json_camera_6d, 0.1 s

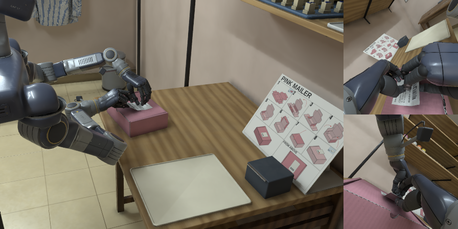R -186 -51 1536, 74 28 61, 50 -83 -23, 12, tips 15 34 124, 24 60 125, 6 61 125, -10 42 58, -22 41 53. L -136 -53 1550, 21 92 32, -81 -2 58, 14, tips 15 -32 125, 21 -61 125, 4 -60 126, -12 -61 122, -28 -63 109. Base. Camera 1596, 5 -87 -49
{"right": {"position": [-0.186, -0.051, 1.536], "rotation": [-0.442, -0.478, 0.759, 0.502, -0.833, -0.232], "gripper": 0.012, "thumb": [0.015, 0.034, 0.124], "index": [0.024, 0.060, 0.125], "middle": [0.006, 0.061, 0.125], "ring": [-0.010, 0.042, 0.058], "little": [-0.022, 0.041, 0.053]}, "left": {"position": [-0.136, -0.053, 1.550], "rotation": [-0.546, 0.381, -0.746, -0.811, -0.018, 0.584], "gripper": 0.014, "thumb": [0.015, -0.032, 0.125], "index": [0.021, -0.061, 0.125], "middle": [0.004, -0.060, 0.126], "ring": [-0.012, -0.061, 0.122], "little": [-0.028, -0.063, 0.109]}, "base": [0.000, 0.000, 0.000]}

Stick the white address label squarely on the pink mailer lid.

{"right": {"position": [-0.186, -0.051, 1.537], "rotation": [-0.443, -0.477, 0.759, 0.502, -0.833, -0.231], "gripper": 0.020, "thumb": [0.015, 0.027, 0.124], "index": [0.024, 0.062, 0.125], "middle": [0.006, 0.063, 0.125], "ring": [-0.010, 0.041, 0.063], "little": [-0.021, 0.040, 0.057]}, "left": {"position": [-0.138, -0.042, 1.555], "rotation": [-0.546, 0.378, -0.747, -0.812, -0.019, 0.584], "gripper": 0.013, "thumb": [0.015, -0.032, 0.125], "index": [0.021, -0.060, 0.126], "middle": [0.004, -0.060, 0.126], "ring": [-0.012, -0.061, 0.122], "little": [-0.028, -0.063, 0.109]}, "base": [0.000, 0.000, 0.000]}
